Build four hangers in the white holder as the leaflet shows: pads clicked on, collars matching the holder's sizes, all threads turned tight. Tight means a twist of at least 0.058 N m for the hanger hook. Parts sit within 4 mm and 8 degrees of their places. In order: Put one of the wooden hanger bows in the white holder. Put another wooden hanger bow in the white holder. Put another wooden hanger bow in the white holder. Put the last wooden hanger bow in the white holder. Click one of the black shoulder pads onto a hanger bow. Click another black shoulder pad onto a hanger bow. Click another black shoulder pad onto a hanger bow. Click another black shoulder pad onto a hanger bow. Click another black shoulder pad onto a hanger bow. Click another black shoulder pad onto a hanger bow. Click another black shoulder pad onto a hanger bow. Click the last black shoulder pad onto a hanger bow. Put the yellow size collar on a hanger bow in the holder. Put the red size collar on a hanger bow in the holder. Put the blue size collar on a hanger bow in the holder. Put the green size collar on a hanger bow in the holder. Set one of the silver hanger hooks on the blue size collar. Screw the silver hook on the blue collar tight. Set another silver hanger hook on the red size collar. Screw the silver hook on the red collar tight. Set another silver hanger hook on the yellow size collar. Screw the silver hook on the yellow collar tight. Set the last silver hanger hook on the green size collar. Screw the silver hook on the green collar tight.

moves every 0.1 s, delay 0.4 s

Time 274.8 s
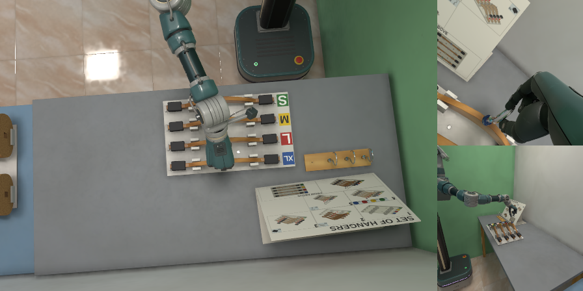C582 R502790281500600500516500401007t514531625i515562625m506544574r490540566l478539560e464734381

R501499501500526500500e511501489
R501500502500525500500
R501500502500525500500
R501500502501526500500
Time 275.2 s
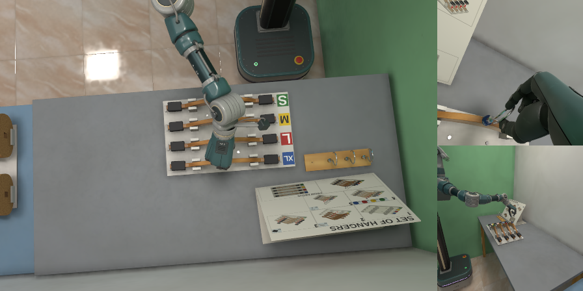C582 R502790281501600500479500402008t514530625i515563626m506544575r490540566l478539560e466735380

R501499501501526500500t503500500
R501499501500526500500i499500499
R501499502500525501500
R501500502500525500500t504501499e520500485
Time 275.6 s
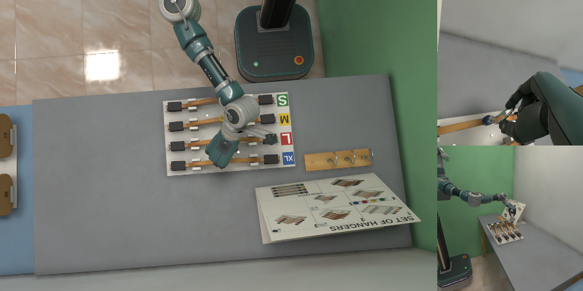C582 R502790281501600499446500416008t514530625i515563626m506544574r490540566l478539560e471736375

R501499502500526500500
R501499502501524500500t505502499
R501499501501515500500t504506499i500497499m500500499r500500499l500500499
R501499501500506501500t504514497i502489497m500500497r500500497l501500498
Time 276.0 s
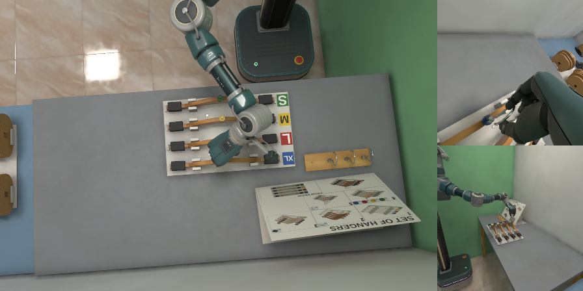C582 R502790281500600500419500441009t513529625i515562625m506544575r490540566l478539560e478738370

R501499502t505523493i503480493l501500497
R501499502500501500500t506525491i504478491m500500497r500500497
Rt506517494i502487494m500500497r500500497l501500497
Rt506505499i500497499m500500497r500500497
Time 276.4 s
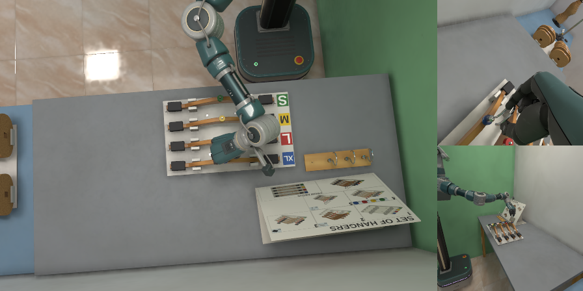C582 R502791281501600500406501465008t512530624i516562625m506544574r490540566l478539559e486738365

Rt504500501i497502501m500500497r500500497l501500498
Rt505498501i498504502m500500497r500500497l500500498
R501498501t505496502i498505502m500500497l500500498
Rt506495502i499505502m500500497r500501498l500501499
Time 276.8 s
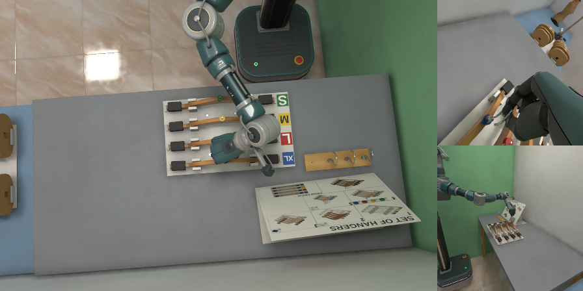C582 R502791281500600500406500466000t511543621i519550621m506544570r490540562l479539556e486738365

R501498501t506495502i499506502m500500499r499502500
Rt506496501i499506501m500500501l500501501
Rt505497501m500500503r500501502l500500502
Rt505497501i499505501m500500504r500500503l500500502
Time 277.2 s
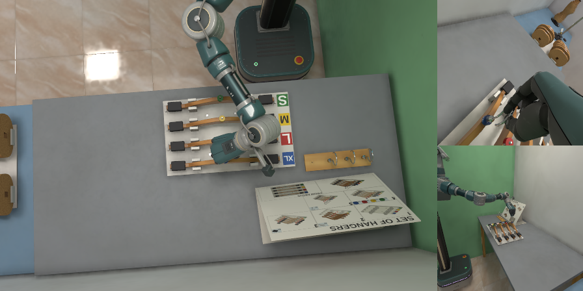C582 R502791281500600500406500465000t509539622i517553623m506544566r491540559l479539553e486738365

R501499502500493500500t505497501m500500502r500500502
R500499501499479500500t504494501i498507501m500500502r500500502l500500502
R500499501499468500500t503492501i498509501m500500502r500499503l501499503
R500498502500464500500t502492501i499509501m500501503r500498503
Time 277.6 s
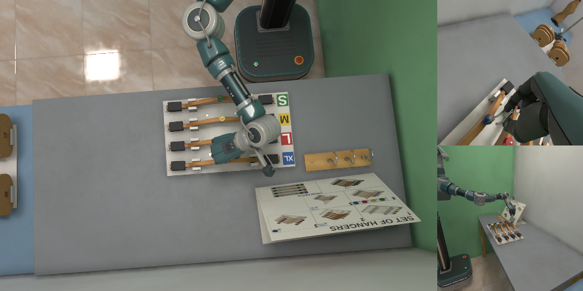C582 R502790281500600500406500465000t511535623i517557624m506544568r490541560l479540555e486738365

R501497502500471500500m500500502r500499503l500499503e479494514
R501493501499485500500m500500502
R502486500499495500500l500500501
R502479501500497500500m500500502
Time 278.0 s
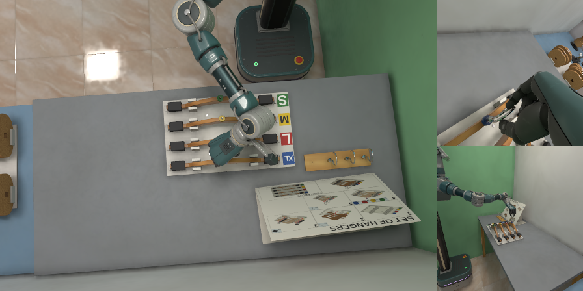C582 R502790281500600500422500437011t514528624i515565625m507544571r490540563l479539558e480738369

R505475502500498499500
R511477503499500498500
R522487504497501497500
R534499505495503495500
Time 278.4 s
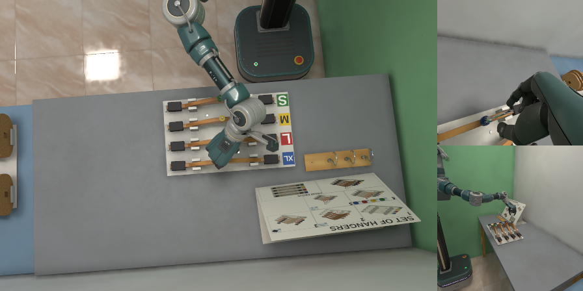C582 R502787281500600500437500422017t515525625i515569626m507544573r490540566l479539560e473735373

R544510506494504494500
R549516507493505493500e514515494
R551519508493505492500e516515493
R551520508493505492500
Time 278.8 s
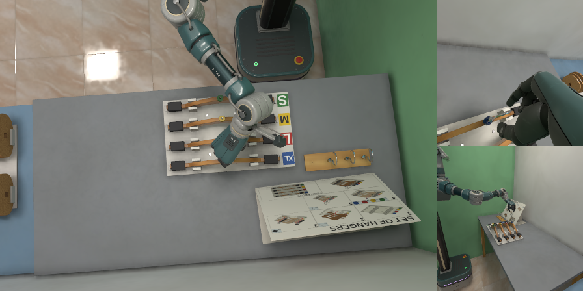C582 R508779282504600497437500422017t515524625i515569626m507544574r490540566l479539560e473733372

R551520508493504492500
R551519507492504493500
R551519507492505493500
R551520508492505493500e528519494
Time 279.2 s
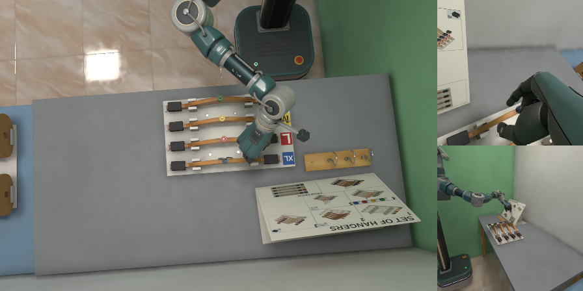C582 R529786285514598487432500427017t515524625i515569626m507544574r490540566l479539560e479739370

R551520508492505493500e529518495
R551520507491504493500e532520496
R551520507491504493500e535522497
R551520508492505494500e538521499
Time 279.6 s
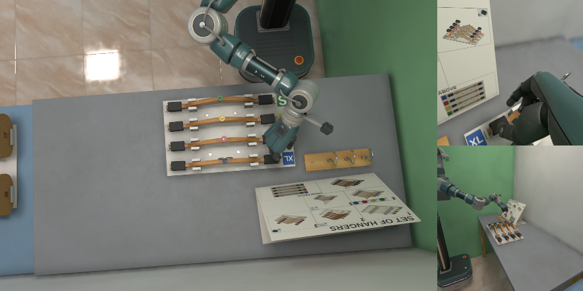C582 R550794287524594475427500432017t515524625i515569626m507544574r490540566l479539560e489748367

R547522508492505494500e538520501
R541525507493504495500e535518503
R530529505495503497500
R517531503497501498500
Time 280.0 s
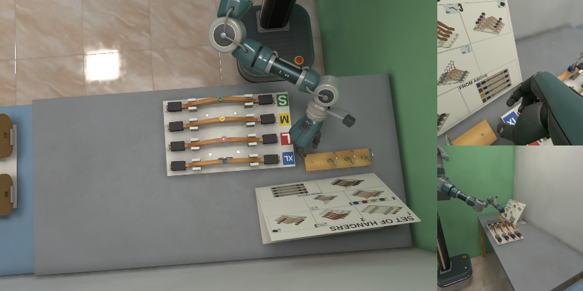C582 R571802290531587463423500436017t515524625i515569626m507544574r490540566l479539560e502756366

R507527502498500499500
R502518501
R501509501
hold
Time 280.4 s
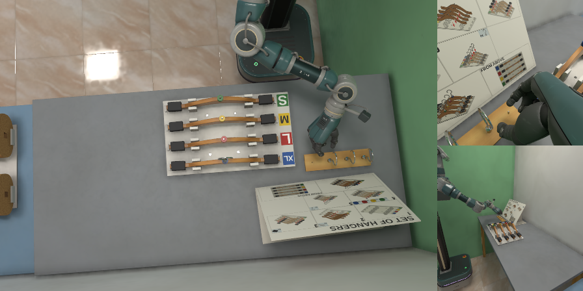C582 R587813292534582454420500440017t515524625i515569626m507544574r490540566l479539560e517764367

hold
hold
hold
hold
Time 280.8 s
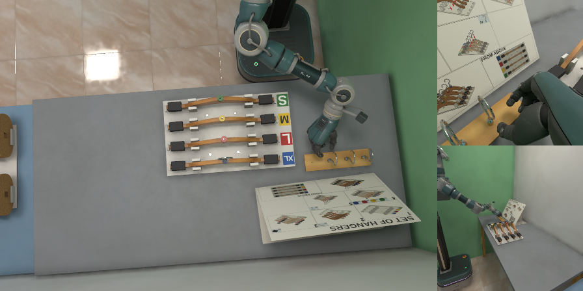C582 R588820292535581453420500440017t515524625i515569626m507544574r490540566l479539560e520768369

R500500500
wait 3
R504504499
R507510496
R511515492
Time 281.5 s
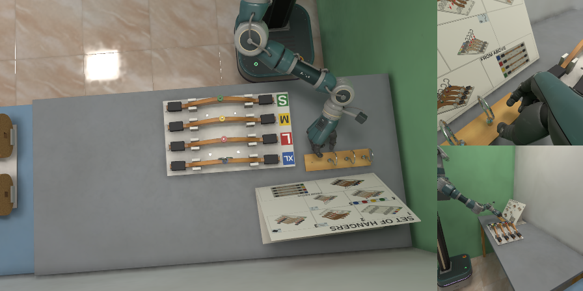C582 R588820292535581453420500440017t515524625i515569626m507544574r490540566l479539560e520768369

R512517490e524499498
R510517491e523498498
R507514492
R505510495
R504507497
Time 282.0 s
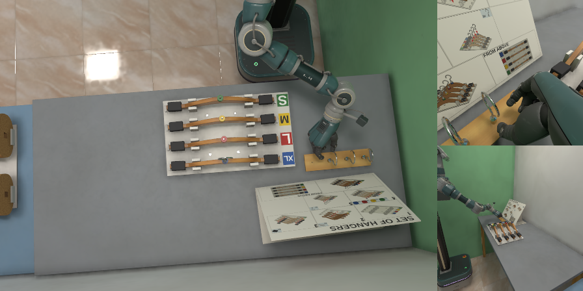C582 R590824290535581453420500440017t515524625i515569626m507544574r490540566l479539560e524768370

hold
R501501500
hold
hold
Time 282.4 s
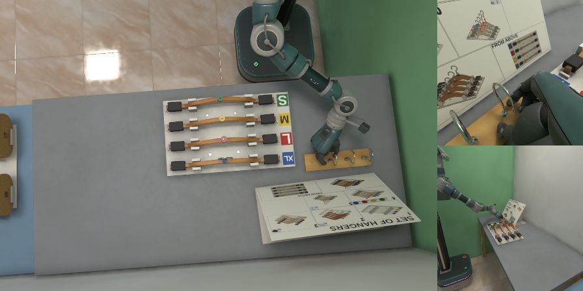C582 R593831286535581453420500440017t515524625i515569626m507544574r490540566l479539560e532768369

Rt500504500i500496500
Rt500507500i500494500
Ri500494500
Rt500506500i500494500
Rt500505500i500494500
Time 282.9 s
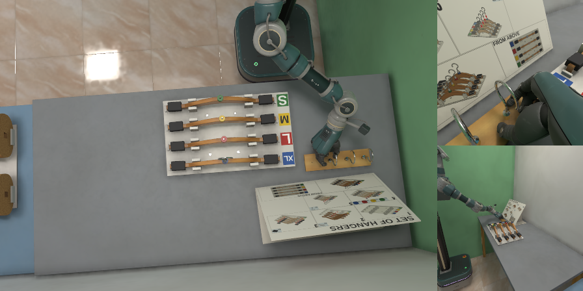C582 R594832285535581453420500440017t515524625i515569626m507544574r490540566l479539560e533768370

Rt500505500i501494500
Rt500506500i501493500m500499500
Rt500502499i500497499
Rt501507497i501493497m500500499l500500499
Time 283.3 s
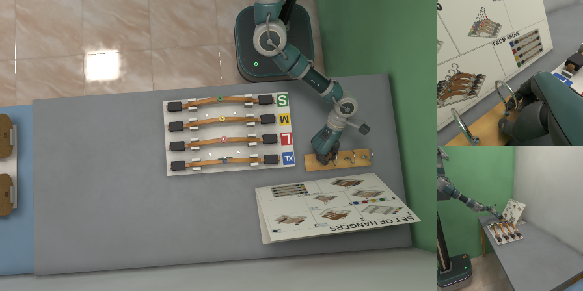C582 R594832285535581453420500440006t515532625i515562626m507544574r490540566l479539560e533768370

Rt501512495i502488495m500500497r500500497l500500497
Rt502516494i503485494l501500497
Rt501515495m500500497r500500497
Rm500500497r500500497l501501497
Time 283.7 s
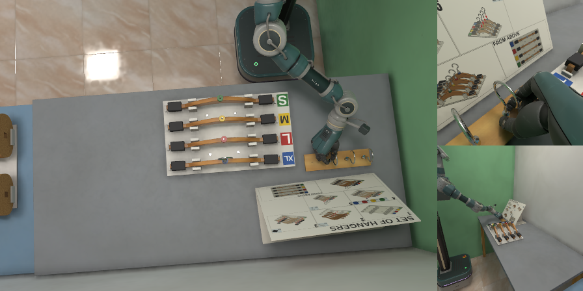C582 R594832286535581453420500440002t515534625i516558626m507543574r490540566l479539560e533768370

Rt502513496m500500497
Rm500500497r500500497
Rt503514496m500500497r500500497l500500498
R501497501
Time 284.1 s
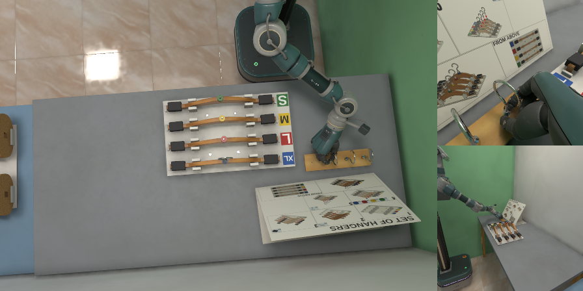C582 R594832285535581453420500440000t515536624i517558625m507544571r490540563l479539557e533768370

R501493501m500500497r500501498l500500498
R500485501
R498479502m500500497r500501499l500501499
R490474503500501500500
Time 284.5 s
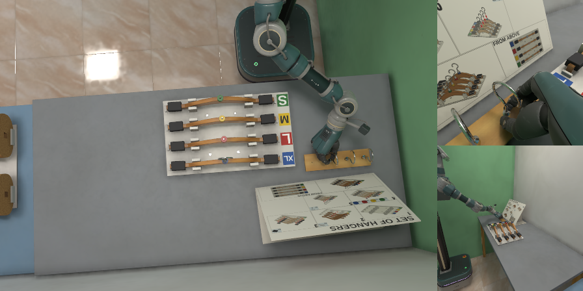C582 R594832286535581453420500440000t515536624i517557625m507544567r490540559l479540554e533768370

R480473504t503514495m500501498r499501499l500501499
R465476506e458494498
R454481509500501500500e450493501
R447485510r500501499l500501499e447493506
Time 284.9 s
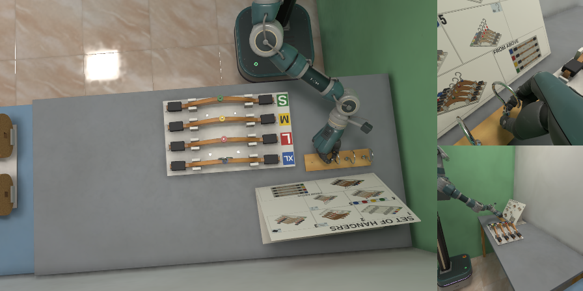C582 R593825286535581453420500440000t515536624i517557625m507544564r491541558l479540552e531767369

R446486510500501500500e448493511
R446486510500501500500e450491513
R446485511500502500500e452489515
R446485510e453487517
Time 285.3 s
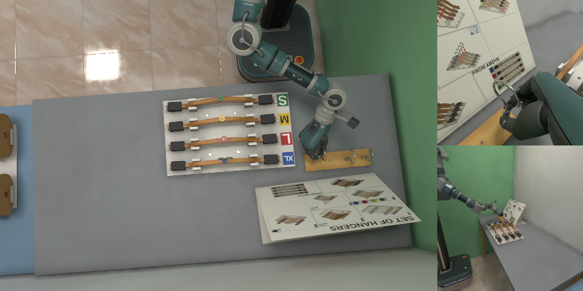C582 R577816288534581453419500442000t515536624i517557625m507545563r490541557l478541551e514765368

R446486510e455485519
R446486510500501501500e457483522
R446485511500502500500e459481523
R446485511e461479525
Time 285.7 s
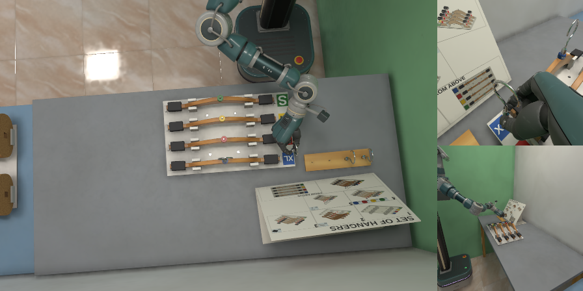C582 R554810292533581452417500444000t515536624i517557625m507545563r490542556l478542551e493761373

R446486510500501500500e463478527
R446485510500501501500e467477527
R448487510500501500500e470477527
R455492509500501500500e476480524
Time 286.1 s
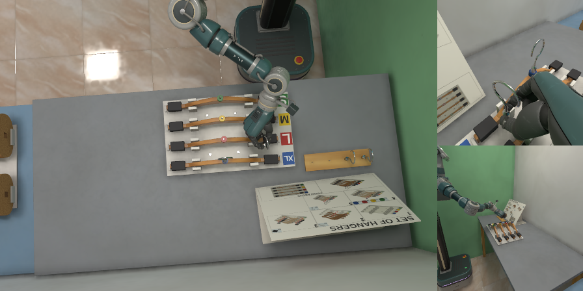C582 R531805295532581451416500445000t515536624i517557625m507545563r490542556l478542551e474754382

R465497507500501500500
R480502505
R491504502
R499504501t504514495i501486495r500501500
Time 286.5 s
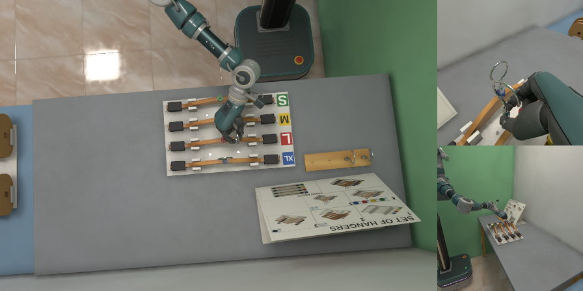C582 R508799298531581451416500446000t515536624i517557625m507545563r490542556l478542551e460745393

hold
hold
hold
R502500501499502502500t500513496
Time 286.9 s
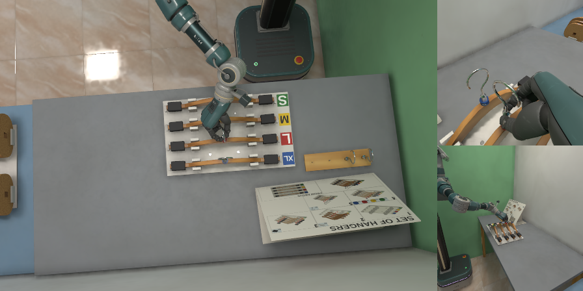C582 R500800300531581451415500447000t516536624i517557625m507545563r490542556l478542551e455741398

R503501501499503503500
R504504501498503504500
R503506501498504504500
R502507501
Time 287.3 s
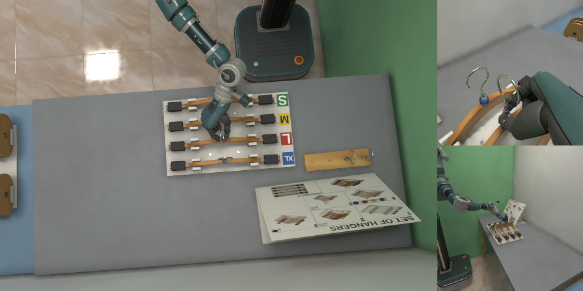C582 R500801300531582451415500447000t518536624i516558626m507545563r490543556l478542550e455741398

R502506501499501501500
R500505501
R501505501
R501504501
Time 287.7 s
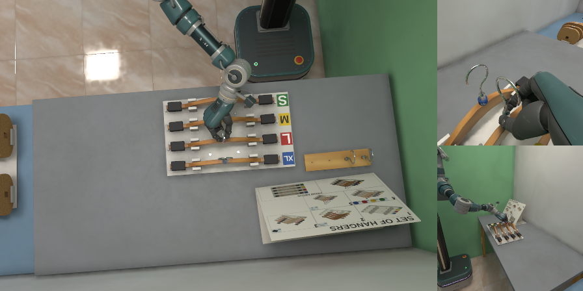C582 R501803300524582448413494452000t517536624i516558625m507545562r490543556l478542550e457744396

hold
hold
Rt500510496i502489496
Rt500503499i501496499
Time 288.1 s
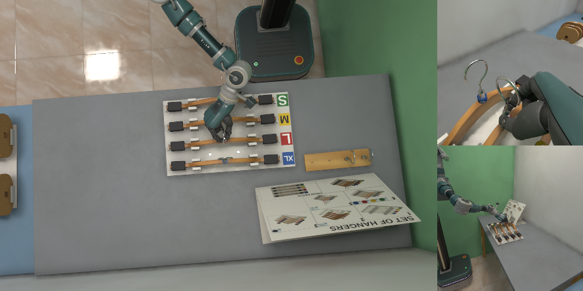C582 R501805299523581447413494452000t517536624i516558625m507545562r490543556l478542550e458746396

Rt500499500i500501500
R501500501t500499500
Rt500498500i499502500
Rt500498500i499502500
Rt500495500i499506500m500500502r500499501l500499501
Rt499490500i499511500r500497503l501497503
Rt499488500i500512500m500499507r500498506l500499504
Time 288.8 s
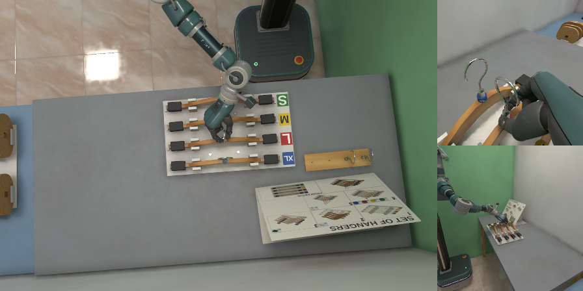C582 R501806300523581447413494452003t517534624i516559626m507545562r490543556l478542550e458746396

Rm500499504l501498504
Rt499495500m499499508r500500503l501499505
Rr500500502l501499504
Rm500500505r500500502
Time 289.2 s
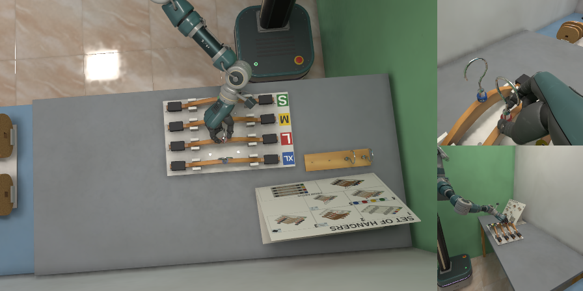C582 R501806299524581447413494452014t516527624i515567626m507545564r490541558l478540552e458746396

Rr500500502l500500502
Rm500500501r500500502
Rr500500502
R500498502
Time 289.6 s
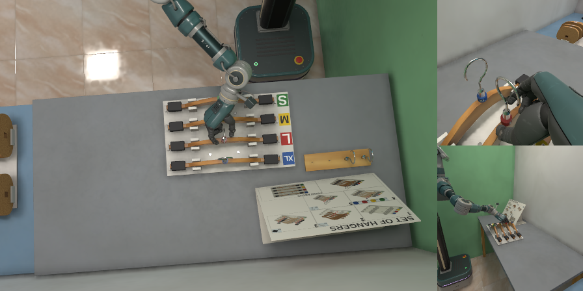C582 R501806299524581447413494452023t515520624i515574626m506543573r490540563l479539558e458746396

R500494504502500501500
R498489507504500502500
R497482510506500503500
R496478513509499504500
R496476514512499505500
R496477513515499506500
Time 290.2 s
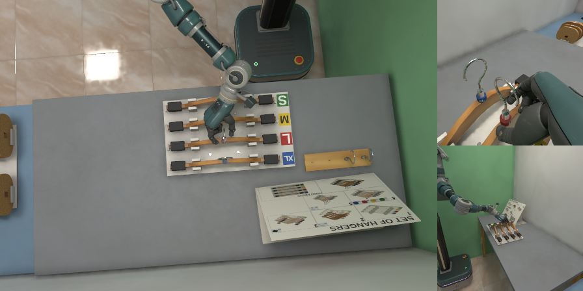C582 R501805300523582448413494452024t515520624i515574626m506543574r490540566l479539559e458745396

R499476509516499507500e501486490
R501474504516499507500
R506473498516498507500
R512474494516498507500
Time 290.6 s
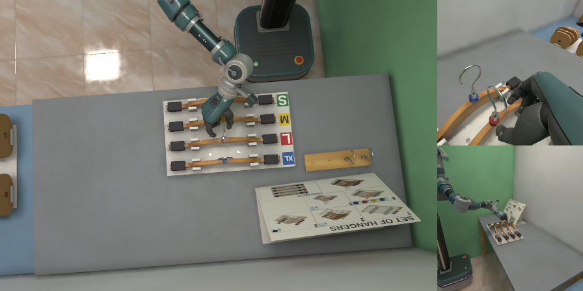C582 R498797305518589458413495450024t515520624i515574626m506543574r490540566l479539559e455740397

R523481492514499506500
R533489492512499505500
R534496494509499504500
R527498496506500504500
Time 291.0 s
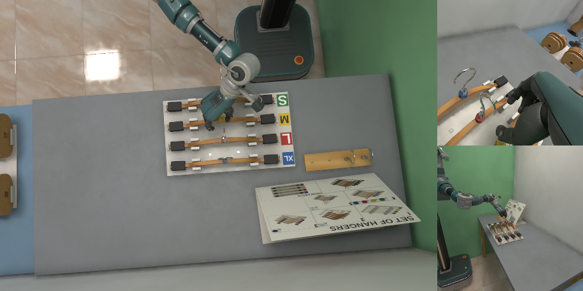C582 R498787307509597480415497448024t515520624i515574626m506543574r490540566l479539559e458736391

R515499499503500502500
hold
hold
hold
